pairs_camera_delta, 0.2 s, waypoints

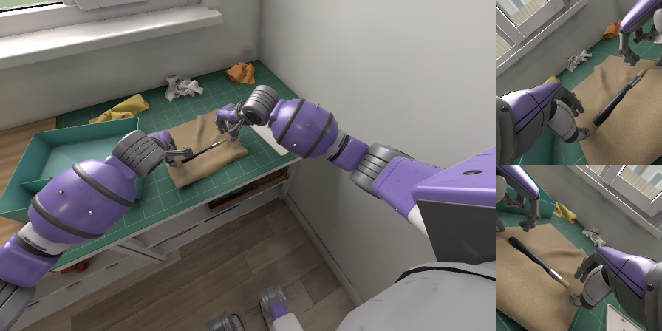R -67 -106 633, -8 48 88, -67 -67 31, 30, tips 15 24 124, 23 70 125, 6 69 125, -10 40 66. L -232 -25 580, -4 46 89, 32 85 -42, 30, tips 15 -24 125, 23 -70 125, 6 -69 125, -10 -40 66. Base. Head -23 56. Camera 498, 0 -55 -83

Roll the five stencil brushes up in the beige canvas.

R: position x=-4 y=-5 z=+4 rotation rx=+1.4 ry=-1.4 rz=+0.9 grip=+1 thumb thumb_x=+0 thumb_y=-1 thumb_z=+0 index index_x=+0 index_y=+1 index_z=+0 middle middle_x=+0 middle_y=+0 middle_z=+0 ring ring_x=+0 ring_y=+0 ring_z=-1 | L: position x=-3 y=-4 z=+4 rotation rx=+2.0 ry=-0.4 rz=+0.3 grip=+1 thumb thumb_x=-1 thumb_y=+0 thumb_z=+0 index index_x=+0 index_y=+1 index_z=+1 middle middle_x=+0 middle_y=+0 middle_z=+0 ring ring_x=+0 ring_y=+0 ring_z=+0 | base forward=+0 left=+0 turn_left=+0.0
